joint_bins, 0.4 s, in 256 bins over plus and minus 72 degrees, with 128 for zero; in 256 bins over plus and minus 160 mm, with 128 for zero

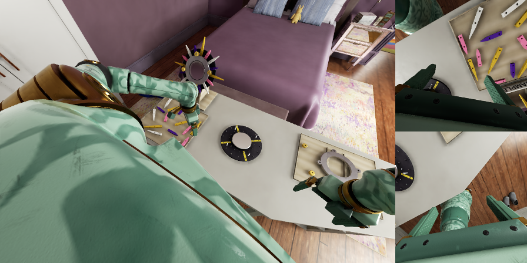R joints 78 40 -97 114 -136 95 -133, 382 -154 257, 0 0 -100, 0 -100 0, 110. L joints 20 69 -47 110 83 -83 39, 333 382 162, 3 -2 -100, 36 93 -1, 110. Torso joints 448. Base. Head 48 57. Camera 81 52 737, 36 40 -84, 74 -67 0

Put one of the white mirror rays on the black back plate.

128 128 128 128 128 128 128 255 154 137 84 127 120 152 120 255 128 128 128 128 128 128
